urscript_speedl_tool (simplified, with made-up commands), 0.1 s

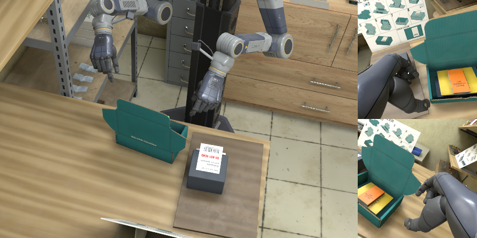R -157 1116 1207, 26 91 -31, -16 -28 -95, 37, tips 16 8 124, 15 76 126, 6 43 74, -10 40 66, -21 39 60. L 117 1141 1094, -38 92 7, 11 -3 99, 37, tips 15 -8 124, 15 -76 125, 6 -43 74, -10 -40 66, -21 -39 60. Base. Camera 2174, 5 74 67, 100 -6 0

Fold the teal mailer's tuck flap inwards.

right: speedl(in_tool([0.077, 0.156, -0.044, -0.17, 0.40, 0.28]), a=5)
right: rq_move(188)
right: set_thumb([0.000, 0.033, -0.002])
right: set_index([0.000, 0.000, 0.000])
right: set_middle([0.000, 0.000, 0.000])
right: set_ring([0.000, 0.000, 0.000])
right: set_little([0.000, 0.000, 0.000])
left: speedl(in_tool([-0.056, -0.151, -0.088, -0.02, 0.46, -0.32]), a=5)
left: rq_move(193)
left: set_thumb([0.000, -0.035, -0.002])
left: set_index([0.000, 0.000, 0.000])
left: set_middle([0.000, 0.000, 0.000])
left: set_ring([0.000, 0.000, 0.000])
left: set_little([0.000, 0.000, 0.000])
set_base([0.000, 0.000, 0.00])
